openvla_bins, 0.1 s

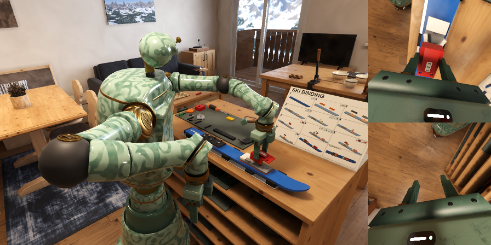R 37 259 660, 4 90 44, 29 -43 85, 54. L 325 134 953, 4 90 44, 77 -31 56, 49. Base. Camera 653, -4 -90 -44

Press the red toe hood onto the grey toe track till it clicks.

128 128 128 128 128 128 125 127 128 128 128 128 128 91 128 128 128
